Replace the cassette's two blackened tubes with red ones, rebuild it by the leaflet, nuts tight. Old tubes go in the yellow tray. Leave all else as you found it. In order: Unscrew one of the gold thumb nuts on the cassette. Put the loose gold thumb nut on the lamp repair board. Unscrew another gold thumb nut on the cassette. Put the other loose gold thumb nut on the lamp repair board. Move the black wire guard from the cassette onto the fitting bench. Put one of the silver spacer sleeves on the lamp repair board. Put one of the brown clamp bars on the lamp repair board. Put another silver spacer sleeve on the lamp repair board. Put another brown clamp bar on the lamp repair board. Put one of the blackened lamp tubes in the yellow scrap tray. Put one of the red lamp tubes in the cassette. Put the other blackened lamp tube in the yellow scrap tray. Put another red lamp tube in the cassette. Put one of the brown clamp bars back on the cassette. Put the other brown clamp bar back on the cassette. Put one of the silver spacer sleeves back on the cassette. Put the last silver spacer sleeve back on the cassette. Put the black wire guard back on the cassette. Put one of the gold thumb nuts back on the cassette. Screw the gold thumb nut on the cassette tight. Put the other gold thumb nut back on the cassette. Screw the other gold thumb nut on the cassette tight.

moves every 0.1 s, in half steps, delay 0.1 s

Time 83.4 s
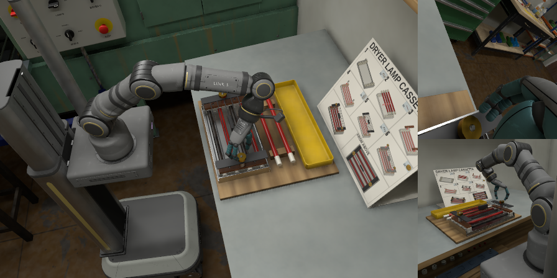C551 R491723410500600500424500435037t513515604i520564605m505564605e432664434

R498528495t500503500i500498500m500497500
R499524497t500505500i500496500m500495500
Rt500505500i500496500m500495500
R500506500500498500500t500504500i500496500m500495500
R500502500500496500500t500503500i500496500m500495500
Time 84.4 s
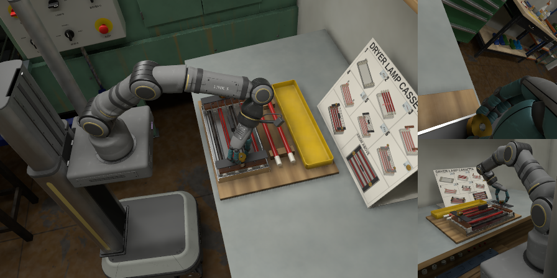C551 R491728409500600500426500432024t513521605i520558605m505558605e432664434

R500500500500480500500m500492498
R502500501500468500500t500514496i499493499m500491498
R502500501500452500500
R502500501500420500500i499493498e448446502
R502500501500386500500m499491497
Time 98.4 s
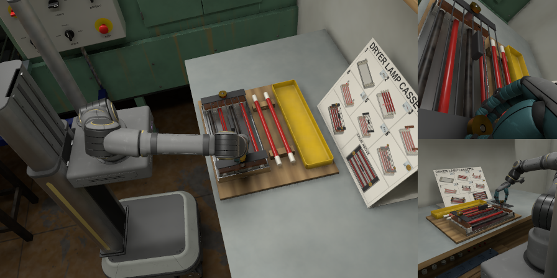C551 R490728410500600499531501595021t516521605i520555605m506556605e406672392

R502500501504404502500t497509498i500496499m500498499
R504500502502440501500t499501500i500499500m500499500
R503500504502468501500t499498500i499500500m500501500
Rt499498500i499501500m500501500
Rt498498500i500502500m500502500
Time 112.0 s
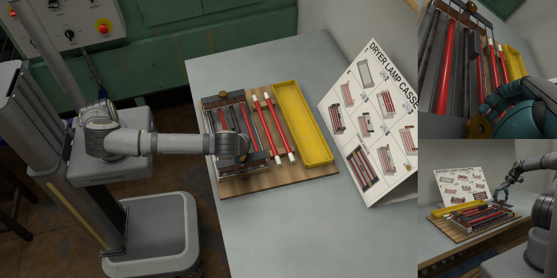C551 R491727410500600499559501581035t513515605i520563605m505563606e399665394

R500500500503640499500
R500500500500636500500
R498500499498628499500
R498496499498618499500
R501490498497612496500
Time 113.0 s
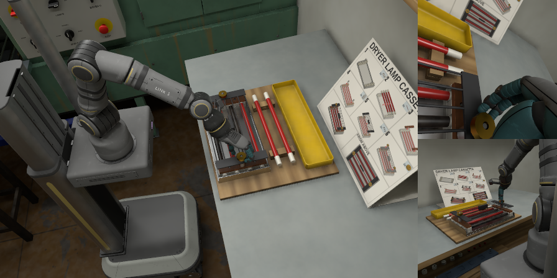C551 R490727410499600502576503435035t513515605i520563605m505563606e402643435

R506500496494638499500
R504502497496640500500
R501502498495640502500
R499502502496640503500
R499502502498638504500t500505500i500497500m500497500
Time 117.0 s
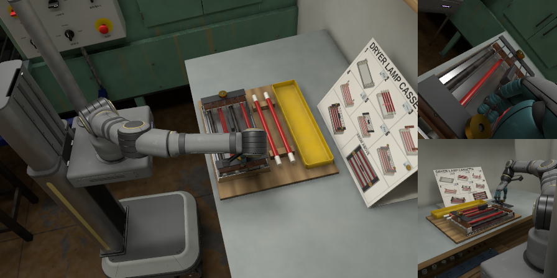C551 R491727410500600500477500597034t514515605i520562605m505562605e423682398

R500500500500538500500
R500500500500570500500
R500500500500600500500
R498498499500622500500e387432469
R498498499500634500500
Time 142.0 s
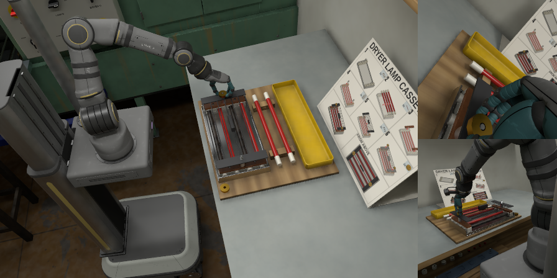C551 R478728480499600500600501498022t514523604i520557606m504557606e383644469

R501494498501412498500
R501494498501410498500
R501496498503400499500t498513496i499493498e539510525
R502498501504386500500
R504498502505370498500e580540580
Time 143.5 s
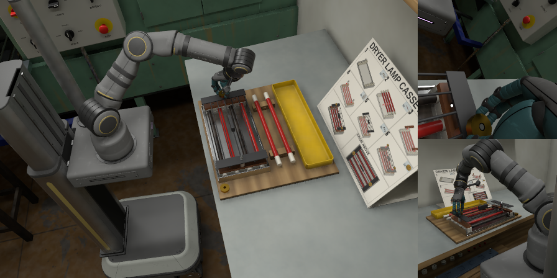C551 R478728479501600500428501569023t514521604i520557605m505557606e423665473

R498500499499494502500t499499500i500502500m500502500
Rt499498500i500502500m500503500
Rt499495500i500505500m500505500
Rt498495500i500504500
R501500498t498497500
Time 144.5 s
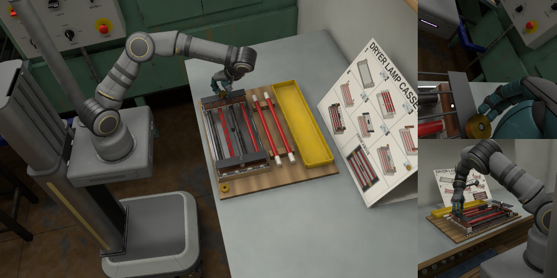C551 R478728480500600499430500571035t513515605i520563606m506563606e423665473

R498498499502628501500
R499498497502636501500
R499498497502638501500
R499496497500638500500
R499496497500638500500
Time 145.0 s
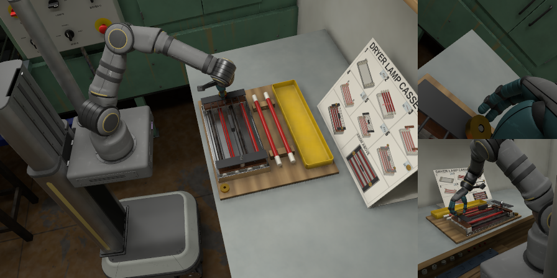C551 R478728480500600499504501600035t513516605i520563606m506563606e410654474

R499496497500640500500
R499498497500640500500
R499496497500640500500e391532577
R501494498501638498500
R502492501500638496500e412620635
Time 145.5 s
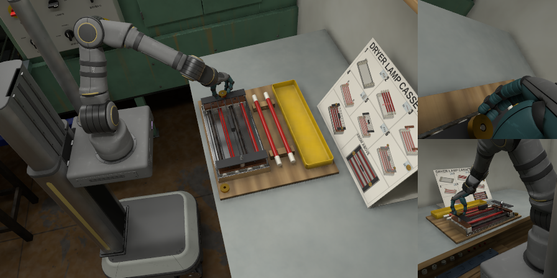C551 R478728479498600500588502547035t513516605i520563606m506563606e385652483

R504494502498638495500e432658638
R503498504497638496500
R504504502498640499500e493644585
R503506499498642499500e522594548
R502506496498642499500e549542519
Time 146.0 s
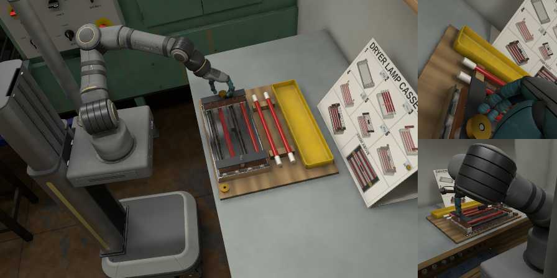C551 R478727480499600500595501467035t513516605i520563606m506563606e376676502

R503504495496642498500e572512503
R504500495497642496500e594502493
R504498495497636496500t500504500i500496500m500496500
R504496497498620499500t500506500i500494500m500494500e602502482
R502498496498592499500t500506500i500494500m500494500
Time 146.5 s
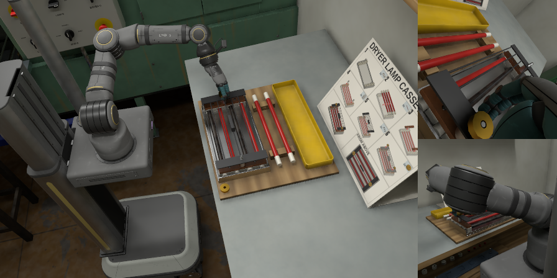C551 R478728480500600500521500402031t513517605i520561606m506561606e394682503

R501498498500538500500t500505500i500494500m500494500
R499498497500480500500t500505500i500500499m500499499
R498498499502422501500t500504499i499497499m500496498
R498498499502382501500t501510497i499494498m499494497e400434488
R499498497500358500500t500515495i499491498m499491497
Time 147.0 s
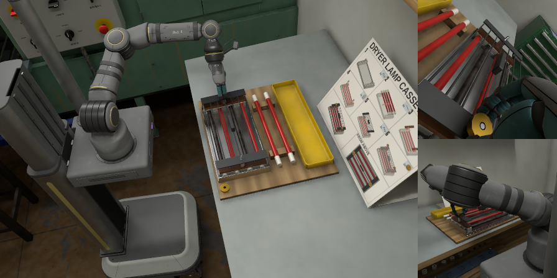C551 R478728480500600500507500400024t514522605i520558605m506558606e395680502

R499498497501348498500
R499496497499344497500m500491497
R499496497499344497500i499492498
R499494497499346497500
R499496497501352498500
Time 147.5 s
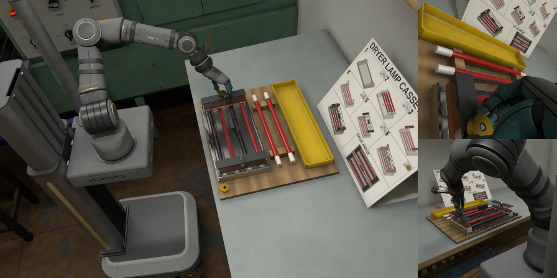C551 R478727480499600501587501450022t514522604i520556605m505557605e379658490

R498498499501370498500
R498498499501390498500
R498496499501406498500
R501494498501408498500
R501496498503402499500
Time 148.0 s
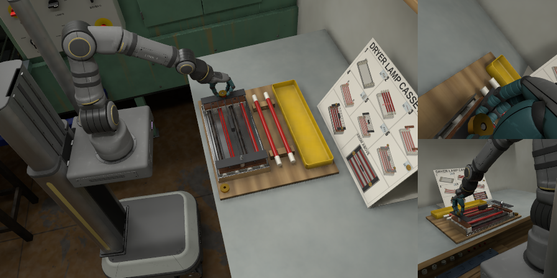C551 R478728479499600499595502533021t514523604i520556605m505557605e389640453

R502498501503390499500e549518541
R502498501505376498500e570532571
R502498501505362498500e591550587
R502498501504352500500e608572595
R502498501504348500500e616588588
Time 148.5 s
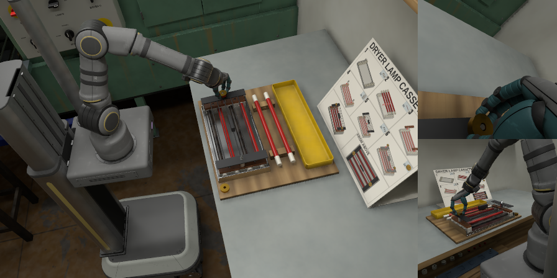C551 R478728479500600498548502588021t514523604i520556605m505557605e399644459

R502498501502346501500
R502498501501346503500t498515496m500493498
R500500500501362503500
R500500500500384504500t497514497i499494499m500494498
R500500500501420503500t499506499i499497500m500497499
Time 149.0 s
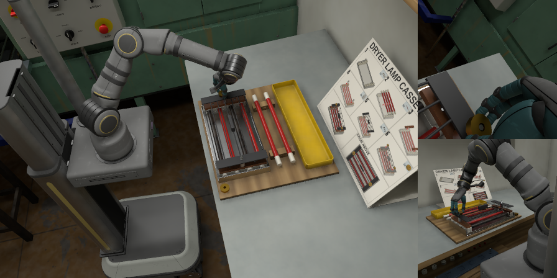C551 R478727479501600499451501587022t515522604i520556605m505556606e419659471

R500498500501452503500t501500500i500500499m500500499
Rt501499500i500501500m500501500
Rt500498500i500502500m500502500
R500500500t499498499i500502500m500502500
Rt499497500i500504500m500504500
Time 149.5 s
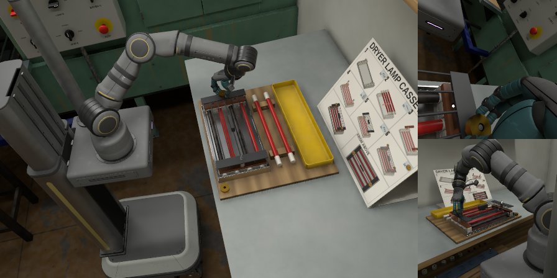C551 R478727480500600500423500564026t516519605i520558605m505558606e424665472

Rt498495500i500504500m500505500
Rt498497500i500504500
Rt498499500
R499500497500516500500
R499500497500538500500
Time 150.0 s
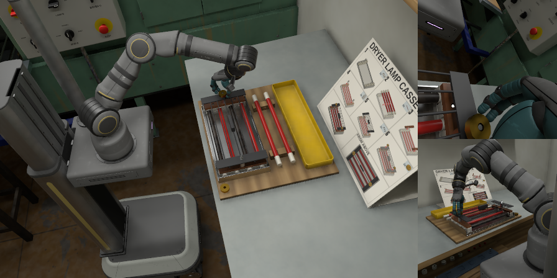C551 R478727480500600500423500564035t514515605i520563605m505563606e424665472

R499498497500572500500
R498498499500602500500e449458505
R500498500500624500500
R501498498500634500500e417448512
R501498498502638501500
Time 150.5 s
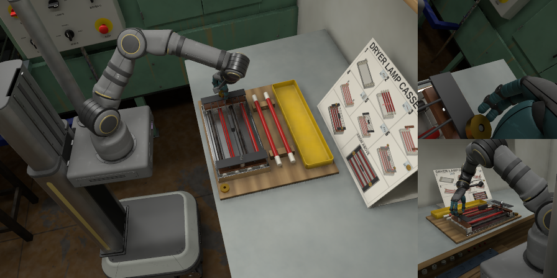C551 R478728480500600499460501592035t513515605i520563605m505563606e418659472

R499496497502640501500
R499496497502640501500e387444491
R497496496500638500500
R499498497500638500500e387478520
R499498497500638500500
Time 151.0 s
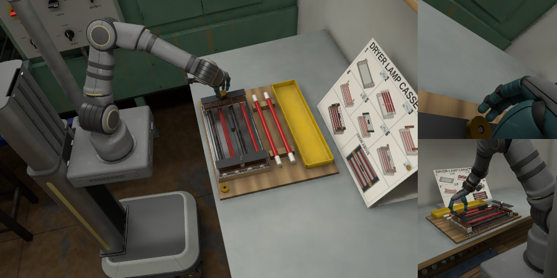C551 R478727480499600500551501586035t513515605i520563605m505563606e398649473

R501496498499638497500e396558603
R503492499499638497500
R504492502497638496500
R503494504497638496500
R503500504497640496500e476662606
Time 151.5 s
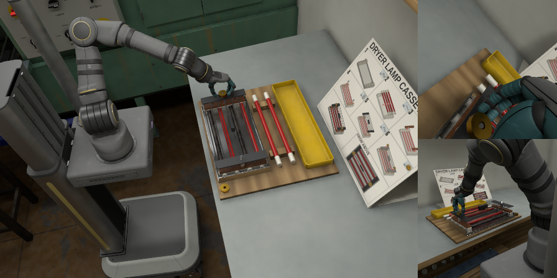C551 R478727479498600500599502511035t513515605i520563605m505563606e379659490

R502504501498640499500e508620568
R502506496498642499500e537568533
R503506495498642499500e565530513
R503502495496642498500e584512500
R504500497496640498500t500502500i500499500m500498500e604504491
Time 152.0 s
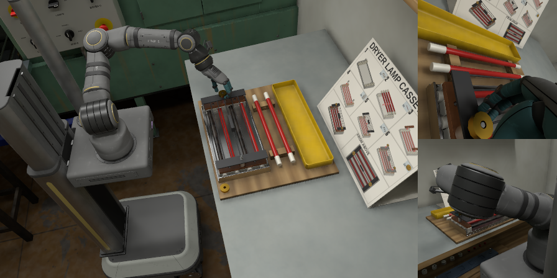C551 R478727480498600501568502427035t513515605i520563605m505563606e380680504

R504498497497628496500t500506500i500495500m500494500e604504485
R504498497498608499500
R502498496498560499500t500505500i499495500m500494500e553488481
R499498497500504500500t500505500i499495500m500499499
R499498497500442500500t500501500i500499500m500498499
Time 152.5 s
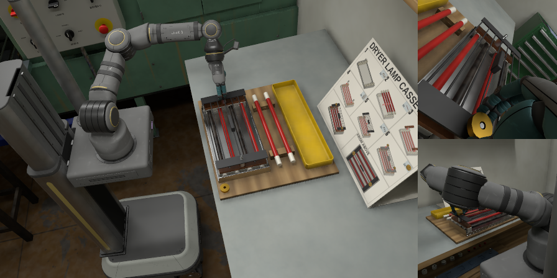C551 R478728480500600500495500400025t513521605i520559605m505558606e398682502

R498498499502396501500t500506498i500497499m500495498
R498498499502366501500t500512496i499494498m500493497
R499498497500350500500t500515495i499493498m500492497
R499496497501346498500i499493498
R499494497499344497500e458354365
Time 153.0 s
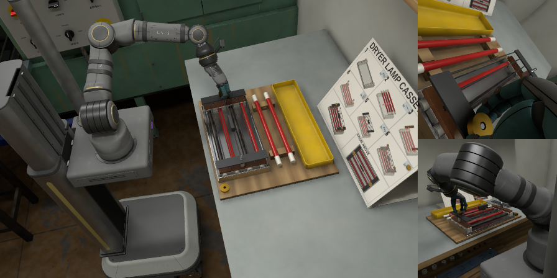C551 R478727480499600501552501415022t514523604i520557605m505558605e385670499

R499494497499344497500
R499496497501344498500
R500498500501360498500
R500498500503384499500
R500494500501404498500
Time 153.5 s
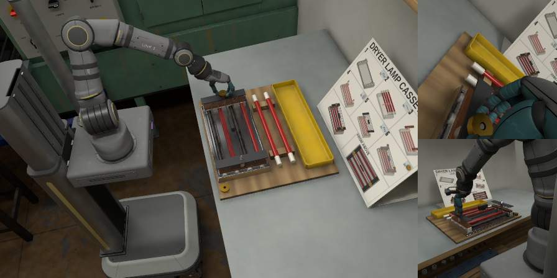C551 R478727479498600499600502502022t514523604i520557605m506557605e384643465

R501494498501414498500
R500494500501410498500
R500496500503398499500e540512532
R502498501504384500500t499513497
R502498501505370498500e582540583
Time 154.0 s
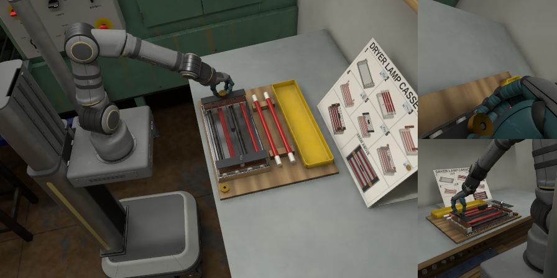C551 R478727479499600498580502560022t514523604i520557605m506558605e392641452

R504498502505358498500e601562594
R502498501504350497500e611580592
R502498501503346499500e614592578
R502498501502344501500e608600562
R500498500501352503500
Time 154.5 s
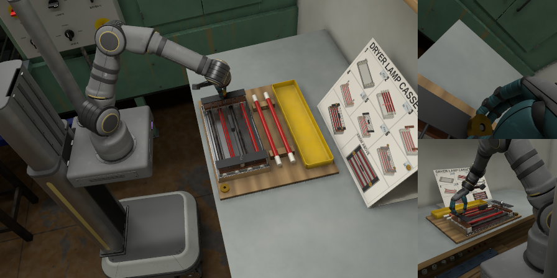C551 R478727479501600499499501600022t513522605i520556605m506557605e410651468

R500500500501372503500
R500498500501400503500t499510497i500497499m500496499
R499498502499436502500t500502500i500499500m500499500
R499498502499466502500t500499500i500501500m500501500
Rt500499500i500501500m500501500
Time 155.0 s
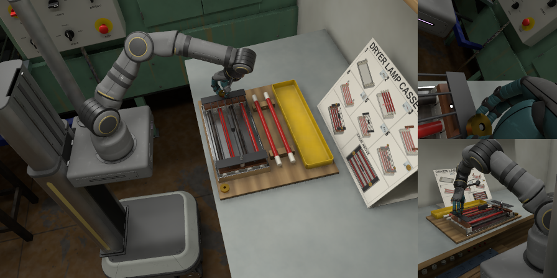C551 R478727479500600500427500568023t514521605i521557605m506557605e424665473

R500500500500494500500t499499500i500502500m500502500
Rt499498500i500503500m500503500
Rt498495499i500505500m500505499
Rm500504500
Rt499498499
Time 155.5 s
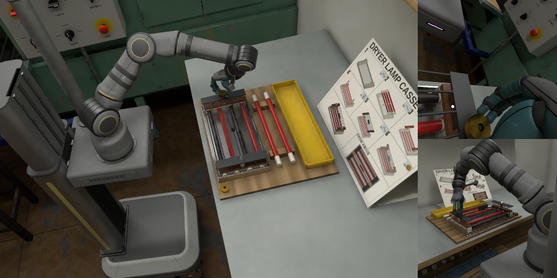C551 R478727480500600500422500563033t514516605i520561605m506561605e424666473

R499500497500508500500t499500500
R499500497500528500500
R499498497500556500500
R501498498500588500500t500501500
R501498498500614500500
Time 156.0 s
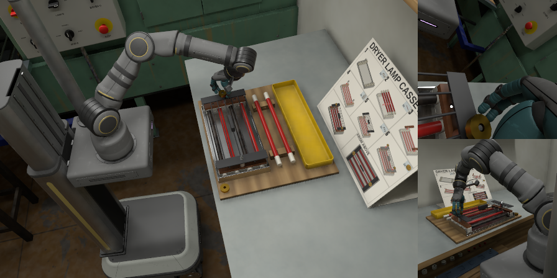C551 R478727480500600500430500572035t513515604i521563605m506563605e423664473

R499498497500630500500
R499498497500638500500
R499496497500638500500
R499496497502638501500
R499496497502638501500
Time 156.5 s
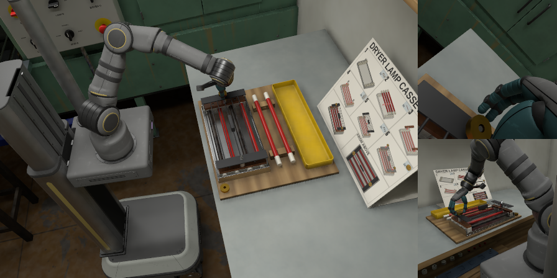C551 R478727480500600499506501600035t513515604i520563605m506563605e409654474

R499498497502640501500
R499498497500640500500e387502546
R499496497500640500500
R500494500499638497500e398582618
R502492501499638497500
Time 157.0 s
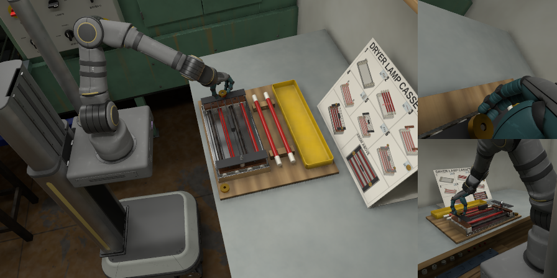C551 R478727479498600500584502554035t513515604i520563605m506563605e388650479

R504494502497638496500
R504498502497638496500
R504504502496640498500e495640582
R503506499498642499500e525592545
R504506497498642499500e551540518
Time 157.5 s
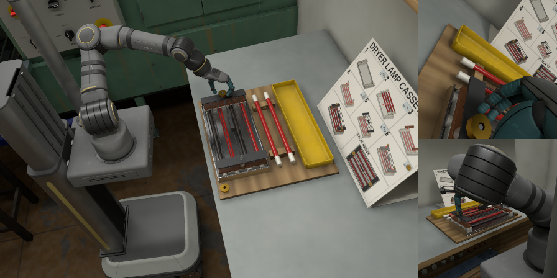C551 R478726480499600500594501466035t513515604i520563605m506563605e376676502

R503502495499642497500e574510502
R504500495497642496500e594502493
R502498496497636496500t500504500i500497500m500496500
R502498496496618498500t500505500i500496500m500495500e603504482
R502498496498586499500m500495500
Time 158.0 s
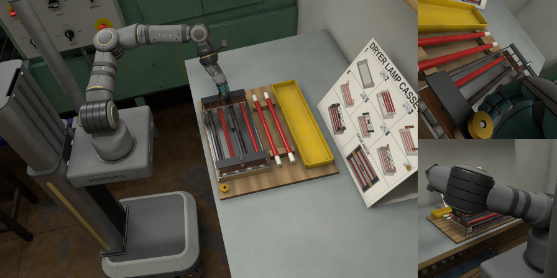C551 R478727480500600501528501404033t513516604i520562605m506562605e390681504

R501498498500532500500t500504500i500496500m500495500
R501498498502474501500t500504500i499496500m500497500
R500498500502418501500t500504500i499496500m500500499
R500498500502378501500i499499500m499497499
R499498497500356500500t500508498i499496499m499494498
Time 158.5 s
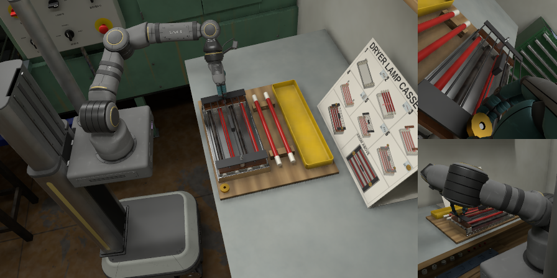C551 R478727480500600500509500400025t513521605i520558605m506558606e395680502

R499498497501346498500t500513496i499493498m500490497
R499496497499344497500t500513496m500491497e435358394
R499496497499344497500t500514496i500492498m500490497
R499496497499346497500
R498498499501354498500
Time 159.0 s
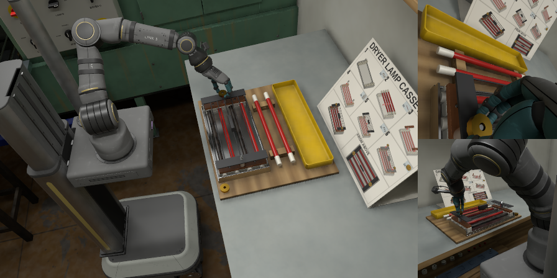C551 R478727480499600500593501462022t513522604i520557605m505557606e380651481

R498498499501374498500i499494499
R498498499501392498500
R498496499501406498500
R498496499501408498500
R500496500503400499500
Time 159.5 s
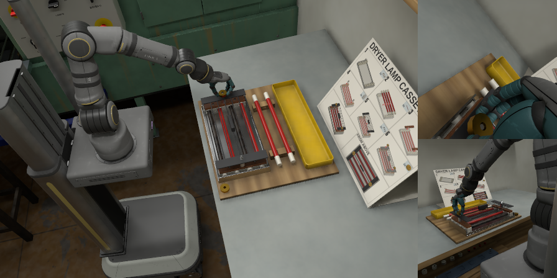C551 R478727479499600499594501534022t513522604i520557605m505557606e389640452

R500498500503390499500
R502498501504374500500e574534573
R502500501504362500500e595554589
R502500501504352500500e612574595
R502500501504348500500e617592590
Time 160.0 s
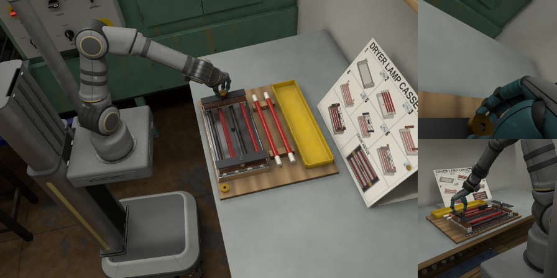C551 R478727479500600498546502589022t513523604i520557605m505557606e400644459

R502500501504346502500t499514496i499494498
R500500500501346503500
R500500500501364503500
R500500500501388503500t498513497i499496499m500494498
R500500500501424503500t499505499i500498500m500497499
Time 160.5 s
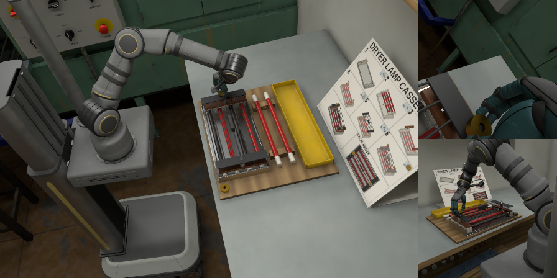C551 R478727479501600499449501586022t514521604i520556605m505556606e420660471

R500500500499454502500t500499500i500501500m500501500
Rt500499500
R500500500500492500500t500499500i500502500m500502500
Rt499498500i500502500m500502500
Rt499496500i500504500m500505500
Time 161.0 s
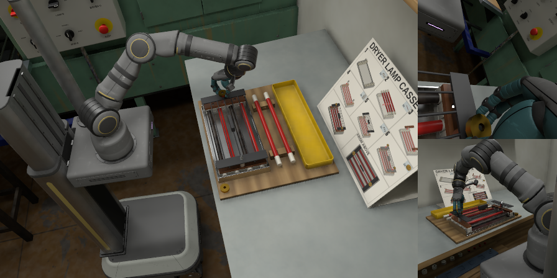C551 R478727480500600500423500563026t514519605i520558605m505557606e424665472

Rt499495500i500504500m500506500
Rt499498499i500504500m500504499
R499498497500502500500
R499498497500520500500t499501500
R499498497500542500500
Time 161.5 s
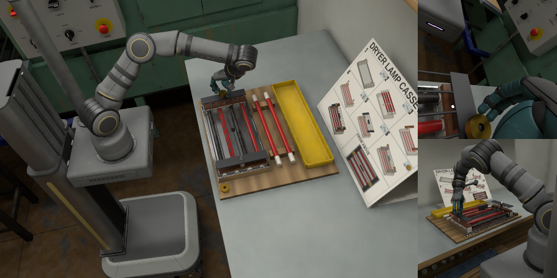C551 R478727480500600500423500563035t513515604i520563605m505563605e424665472

R500500500500576500500
R500500500500604500500
R500498500500626500500
R499498497500636500500
R499496497502638501500
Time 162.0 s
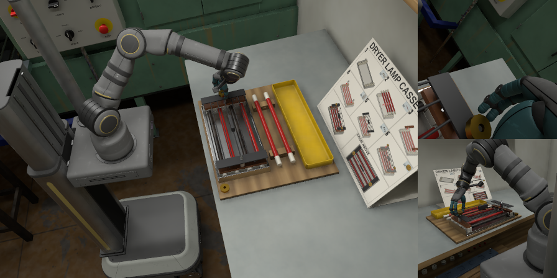C551 R478727480500600499470501596035t513516605i520563605m505563605e414656472

R499496497502638501500
R499496497502638501500
R499496497500640500500
R499498497500640500500e387484524
R499498497500640500500
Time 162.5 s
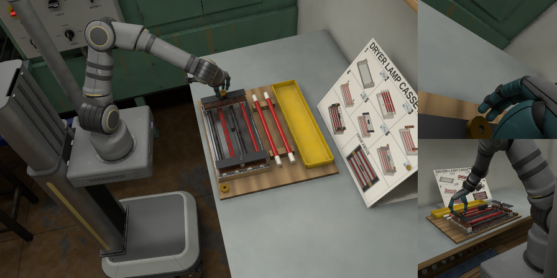C551 R478727480499600499552501586035t513516605i520563605m505563605e398648471

R501496498499638497500e397560611
R503492499499638497500
R504492502497638496500
R504494502497638496500e450680642
R504500502497640496500e481672610
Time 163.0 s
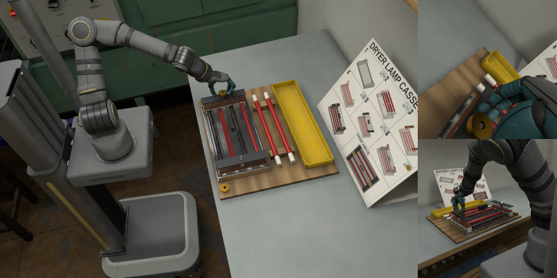C551 R478726479498600501600502509035t513516605i520563605m505563605e379658490

R502504501498640499500e511628570
R501508498498642499500e539570534
R502506496498642499500e566522509
R504502495496642498500e585506498
R504498495496640498500t500502500i500498500m500499500e601498488
